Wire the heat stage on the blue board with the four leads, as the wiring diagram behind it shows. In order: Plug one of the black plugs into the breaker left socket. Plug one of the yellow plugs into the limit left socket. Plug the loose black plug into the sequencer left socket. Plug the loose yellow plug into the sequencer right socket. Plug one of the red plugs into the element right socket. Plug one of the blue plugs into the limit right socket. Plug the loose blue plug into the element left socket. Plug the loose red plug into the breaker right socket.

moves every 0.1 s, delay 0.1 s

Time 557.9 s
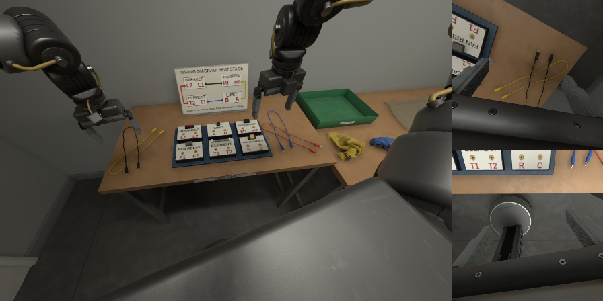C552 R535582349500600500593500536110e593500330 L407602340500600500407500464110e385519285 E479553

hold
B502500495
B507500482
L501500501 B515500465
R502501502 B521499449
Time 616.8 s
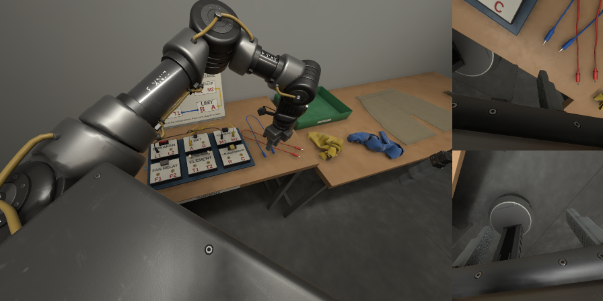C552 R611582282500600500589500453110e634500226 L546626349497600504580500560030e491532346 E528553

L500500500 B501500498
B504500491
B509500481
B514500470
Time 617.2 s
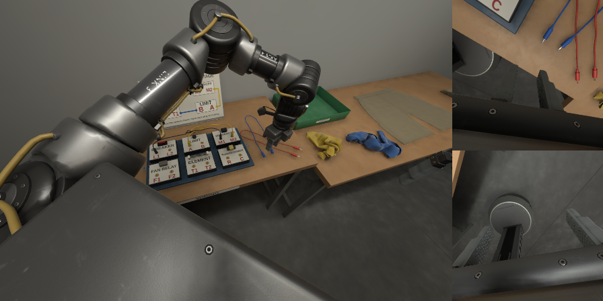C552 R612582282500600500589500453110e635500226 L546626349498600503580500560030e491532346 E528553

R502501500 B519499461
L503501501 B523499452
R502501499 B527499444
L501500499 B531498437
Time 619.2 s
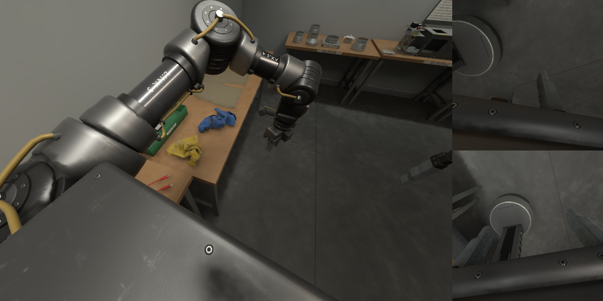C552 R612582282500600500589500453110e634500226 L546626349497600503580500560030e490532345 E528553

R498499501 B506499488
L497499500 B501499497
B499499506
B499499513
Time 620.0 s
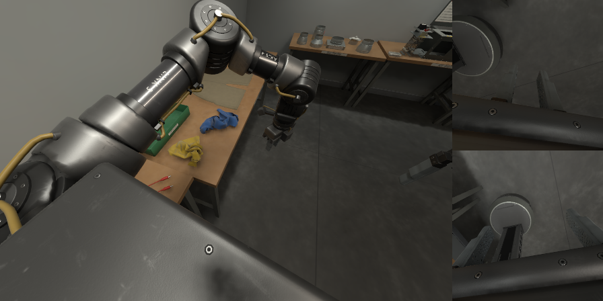C552 R611582282500600500589500453110e634499224 L546626349497600503580500560030e493532346 E528553

B500499551
B501499557
B501499563
R500500501 B500499569
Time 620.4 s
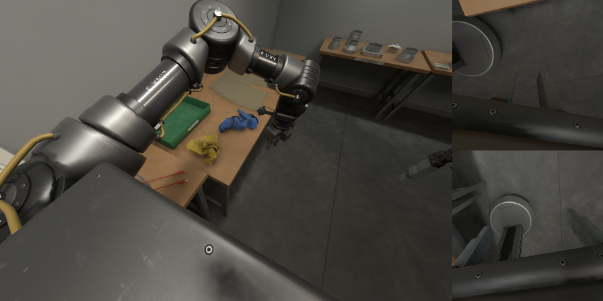C552 R611582282500600500589500453110e634499223 L546626350498600504580500560030e494532347 E528553

B500499573
L498500500 B500499576
B501499580
L499500500500499500500 B501499582
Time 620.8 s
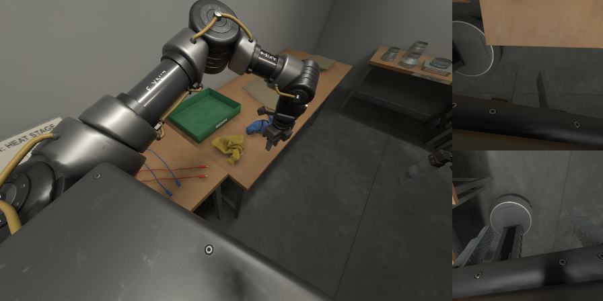C552 R611582283500600500589500453110e634499226 L545626349497600503580500560030e491532346 E528553

B501499583
R500500500 L500500500 B501499586
B501499587
B501499585
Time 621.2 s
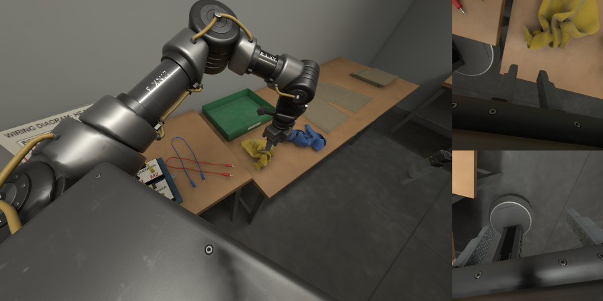C552 R611582283500600500589500453110e634499226 L545626350497600503580500561030e491532346 E528553

B501499585
B501499582
L500499499 B501499580
B501499577
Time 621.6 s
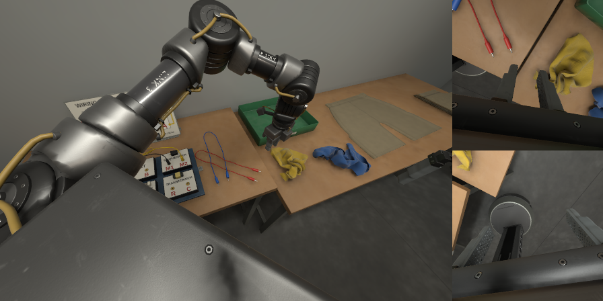C552 R611582283500600500589500453110e634499222 L545626350497600503580500561030e495532346 E528553

B501499574
B501499570
B501499564
B501498558
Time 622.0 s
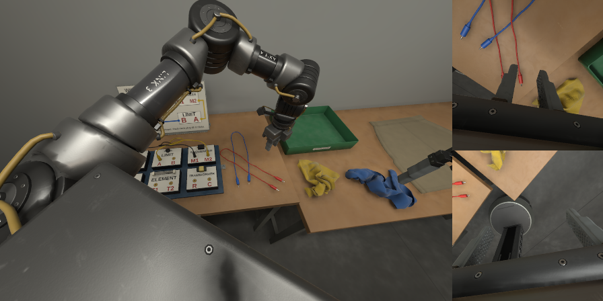C552 R611582283500600500589500453110e634499226 L545626349497600503580500561030e491532346 E528553

L501500499 B501498553
R501500498 B501498546
B501498539
B501498532
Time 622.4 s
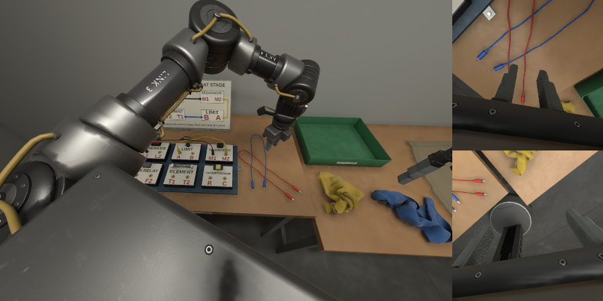C552 R611582282500600500589500453110e634499226 L546626349498600503580500560030e491532346 E528553

L501499499 B501498525
B501498516
R501500498 L502499499500501500500 B501498509
L501500499
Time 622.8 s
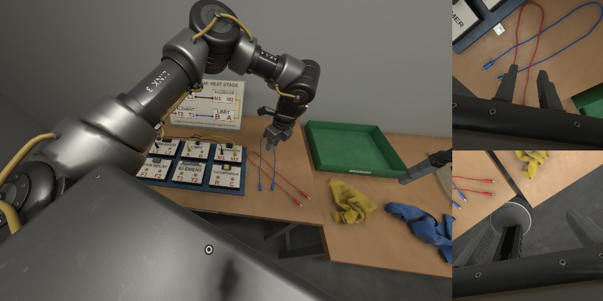C552 R611582282500600500589500453110e634499225 L546626349498600503580500560030e492532346 E528553

hold
hold
hold
hold
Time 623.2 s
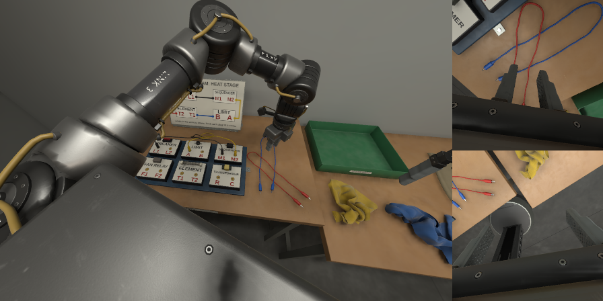C552 R611582282500600500589500453110e634500226 L546626349497600503580500560030e491532346 E528553

L510503490494499495500 B500500500
L523506478487498490500
L535509466480497485500
L541511460477497482500
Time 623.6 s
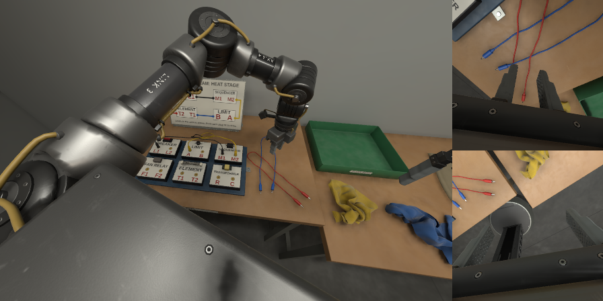C552 R611582282500600500589500453110e634500226 L551628344506600493579500561030e490535348 E528553

L544515458475496480500
L544518458475496480500
L539525462478496481500e493555505
L535532466481497483500
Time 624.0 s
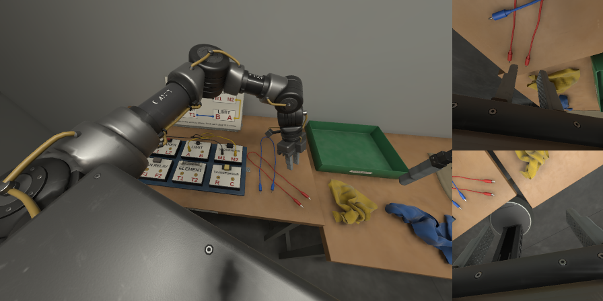C552 R611582282500600500589500453110e634499225 L568634328531588463576501565030e487551352 E528553

L527536474486498487500
L520536481489498490500
L513532487493498493500
L508526491495499495500
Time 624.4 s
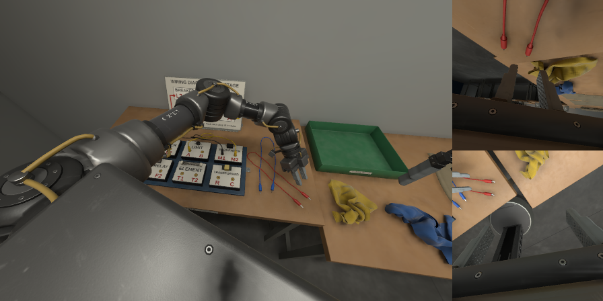C552 R611582282500600500589500453110e634500226 L578647319545574450574501567030e487571350 E528553

L504515495
hold
L501500500
hold
hold
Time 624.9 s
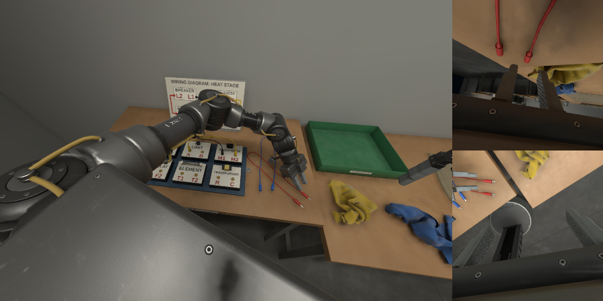C552 R611582282500600500589500453110e634500226 L579653318547571448574500568030e488578348 E528553

L504506495500500499495
L508512490500500499491
L510518486500500500500
L510519487
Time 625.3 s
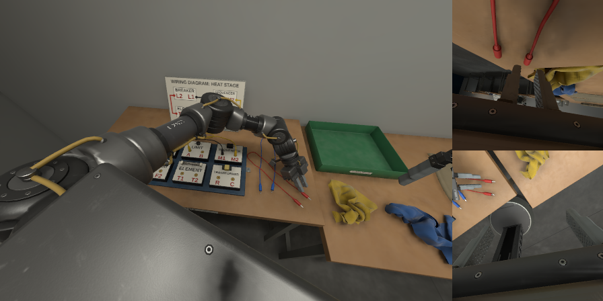C552 R611582282500600500589500453110e635500225 L582656315548570448574500567021e489580346 E528553

L508518491
L504514495
L502507498
L500503500
